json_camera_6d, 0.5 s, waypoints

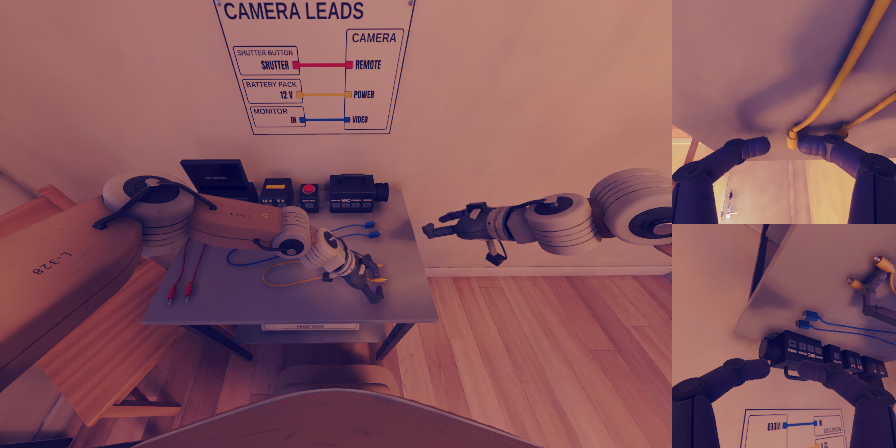R 234 -3 535, -36 -1 93, -86 39 -33, 24, tips 0 -20 130, 0 20 131. L 116 157 595, 64 45 62, -7 -77 64, 23, tips 0 20 130, 0 -20 131. Base. Head 0 50. Camera 564, 0 -64 -77
{"right": {"position": [0.234, -0.003, 0.535], "rotation": [0.360, 0.920, 0.152, -0.861, 0.391, -0.325], "gripper": 0.024, "thumb": [0.000, -0.020, 0.130], "index": [0.000, 0.020, 0.131]}, "left": {"position": [0.116, 0.157, 0.595], "rotation": [-0.764, 0.454, 0.459, -0.072, -0.766, 0.638], "gripper": 0.023, "thumb": [0.000, 0.020, 0.130], "index": [0.000, -0.020, 0.131]}, "base": [0.000, 0.000, 0.000], "head": [-0.002, 0.873]}

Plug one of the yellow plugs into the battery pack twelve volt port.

{"right": {"position": [0.234, -0.003, 0.535], "rotation": [0.360, 0.920, 0.152, -0.861, 0.391, -0.325], "gripper": 0.024, "thumb": [0.000, -0.021, 0.129], "index": [0.000, 0.020, 0.131]}, "left": {"position": [0.116, 0.165, 0.594], "rotation": [-0.764, 0.454, 0.459, -0.073, -0.767, 0.638], "gripper": 0.024, "thumb": [0.000, 0.020, 0.130], "index": [0.000, -0.020, 0.131]}, "base": [0.000, 0.000, 0.000], "head": [-0.002, 0.873]}
